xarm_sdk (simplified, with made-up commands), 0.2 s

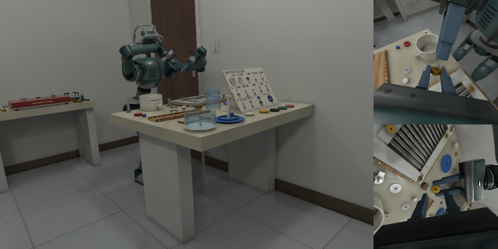R 398 -44 1047, 61 31 -73, 47 59 65, 38. L 433 -25 1014, -47 -59 -65, -63 74 -21, 24. Base. Camera 1787 -1557 1055, -64 73 -22, 76 65 -6
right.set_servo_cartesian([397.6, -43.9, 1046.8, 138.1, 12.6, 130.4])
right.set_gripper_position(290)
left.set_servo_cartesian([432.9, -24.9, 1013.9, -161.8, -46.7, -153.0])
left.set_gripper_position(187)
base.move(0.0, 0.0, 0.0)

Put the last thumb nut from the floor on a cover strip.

right.set_servo_cartesian([412.1, -37.4, 1030.5, 138.0, 12.5, 130.3])
left.set_servo_cartesian([432.9, -24.8, 1014.1, -161.8, -46.7, -153.1])
left.set_gripper_position(2)
base.move(-0.3, 0.0, 0.0)
